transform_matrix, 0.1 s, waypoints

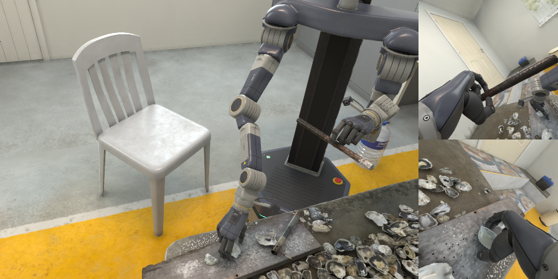R 678 -80 49, 4 9 -100, 98 -20 2, 63, tips 15 8 125, 24 86 125, 6 86 125, -10 40 66, -21 39 59. L 450 108 389, 66 -29 -69, -63 27 -72, 2, tips 19 -36 105, 20 -61 107, 6 -45 63, -10 -43 56, -22 -42 50. Camera 1341 105 1021, -72 -32 -61, -45 89 5
right matrix: 0.200 0.979 0.036 0.678 0.975 -0.203 0.087 -0.080 0.092 0.018 -0.996 0.049; gripper: 0.063; thumb: 0.015 0.008 0.125; index: 0.024 0.086 0.125; middle: 0.006 0.086 0.125; ring: -0.010 0.040 0.066; little: -0.021 0.039 0.059
left matrix: -0.398 -0.635 0.663 0.450 -0.918 0.275 -0.287 0.108 0.000 -0.722 -0.692 0.389; gripper: 0.002; thumb: 0.019 -0.036 0.105; index: 0.020 -0.061 0.107; middle: 0.006 -0.045 0.063; ring: -0.010 -0.043 0.056; little: -0.022 -0.042 0.050

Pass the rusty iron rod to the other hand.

right matrix: 0.201 0.979 0.036 0.677 0.975 -0.203 0.087 -0.079 0.092 0.018 -0.996 0.069; thumb: 0.015 0.007 0.125; ring: -0.010 0.040 0.065
left matrix: -0.398 -0.635 0.662 0.449 -0.918 0.276 -0.287 0.108 -0.001 -0.722 -0.692 0.390; gripper: 0.000; thumb: 0.021 -0.057 0.091; index: 0.022 -0.042 0.094; middle: 0.006 -0.044 0.063; little: -0.021 -0.041 0.051
